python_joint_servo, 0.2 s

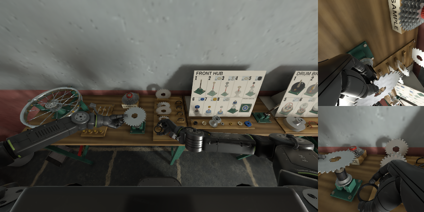R joints 44 49 -88 133 -2 -48 122, 374 4 966, 1 74 -67, 100 -1 0, 24, tips 12 14 104, 13 65 105, 6 37 56, -8 35 49, -18 34 45. L joints 29 72 -60 108 136 -32 89, 441 181 985, 27 -95 15, -11 13 99, 0, tips 12 -34 105, 19 -45 105, 3 -43 106, -9 -36 47, -18 -35 42. Torso joints 812. Base. Head 0 52. Camera 128 1 1475, 62 0 -79, 0 -100 0
right.servo_j([0.765, 0.850, -1.529, 2.318, -0.036, -0.837, 2.133])
right.gripper.move(0.024)
right.move_thumb(0.012, 0.014, 0.104)
right.move_index(0.013, 0.065, 0.105)
right.move_middle(0.006, 0.037, 0.056)
right.move_ring(-0.008, 0.035, 0.049)
right.move_little(-0.018, 0.034, 0.045)
left.servo_j([0.506, 1.257, -1.053, 1.892, 2.368, -0.557, 1.546])
left.gripper.move(0.000)
left.move_thumb(0.012, -0.034, 0.105)
left.move_index(0.019, -0.045, 0.105)
left.move_middle(0.003, -0.043, 0.106)
left.move_ring(-0.009, -0.036, 0.047)
left.move_little(-0.018, -0.035, 0.042)
torso.move(0.812)
base.move(0.000, 0.000, 0.000)
head.move(0.002, 0.906)

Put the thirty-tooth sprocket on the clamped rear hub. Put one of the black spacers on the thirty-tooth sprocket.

right.servo_j([0.764, 0.850, -1.529, 2.318, -0.037, -0.837, 2.134])
right.gripper.move(0.009)
right.move_thumb(0.013, 0.021, 0.103)
right.move_index(0.013, 0.060, 0.105)
right.move_ring(-0.008, 0.036, 0.049)
left.servo_j([0.476, 1.220, -1.049, 1.842, 2.351, -0.557, 1.464])
left.move_thumb(0.011, -0.051, 0.098)
left.move_index(0.018, -0.038, 0.102)
left.move_middle(0.004, -0.035, 0.101)
left.move_ring(-0.009, -0.036, 0.046)
